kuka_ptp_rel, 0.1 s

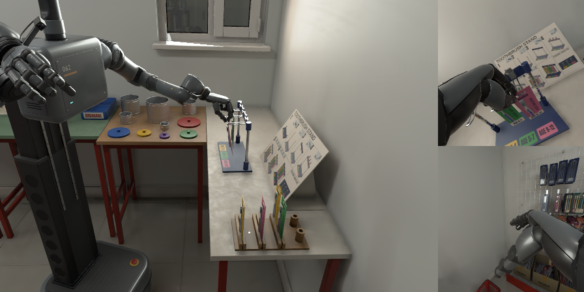R joints -31 66 80 144 -117 82 -96, 393 -375 577, 75 11 -65, 45 -80 39, 96, tips 17 -13 122, 29 106 123, 6 107 125, -18 107 121. L joints -11 59 -10 122 8 -51 67, 549 379 237, 34 -2 -94, -89 -33 -32, 0, tips 16 -40 122, 24 -54 124, 6 -53 124, -13 -42 57. Torso joints 775. Base. Camera 862 -861 772, -24 85 -47, 96 28 3

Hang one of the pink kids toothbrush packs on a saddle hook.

R: PTP_REL {A1 -0.01, A2 0.05, A3 -0.05, A4 -0.02, A5 -0.04, A6 -0.01, A7 0.04}
L: PTP_REL {A1 0.91, A2 0.03, A3 -0.44, A4 -1.01, A5 0.52, A6 0.45, A7 -0.43}
